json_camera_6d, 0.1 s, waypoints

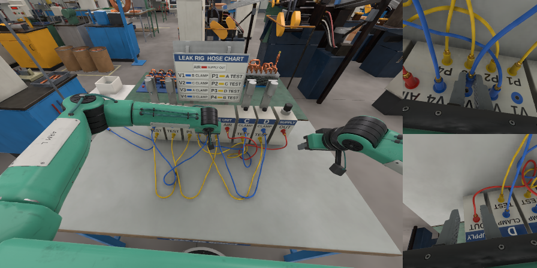R 410 52 576, 3 25 97, -100 -4 5, 34. L 31 -6 741, 3 24 97, -100 -5 5, 14. Base. Camera 1460, 0 -70 -71
{"right": {"position": [0.410, 0.052, 0.576], "rotation": [-0.054, 0.967, -0.247, -0.998, -0.044, 0.045], "gripper": 0.034}, "left": {"position": [0.031, -0.006, 0.741], "rotation": [-0.061, 0.969, -0.239, -0.998, -0.051, 0.046], "gripper": 0.014}, "base": [0.000, 0.000, 0.000]}

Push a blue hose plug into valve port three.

{"right": {"position": [0.410, 0.052, 0.576], "rotation": [-0.054, 0.968, -0.247, -0.998, -0.044, 0.046], "gripper": 0.034}, "left": {"position": [0.033, -0.013, 0.744], "rotation": [-0.060, 0.969, -0.239, -0.998, -0.051, 0.046], "gripper": 0.000}, "base": [0.000, 0.000, 0.000]}
